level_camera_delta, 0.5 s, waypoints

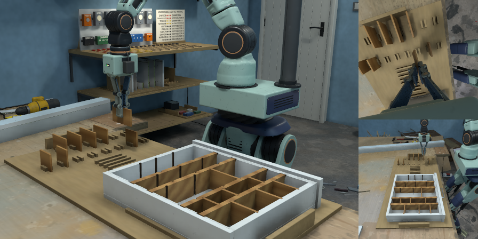R -183 338 1337, 0 100 1, 71 0 71, 5. Base. Camera 1268, 0 26 96, 100 -1 0

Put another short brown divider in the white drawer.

R608491335500500499496 B500500500
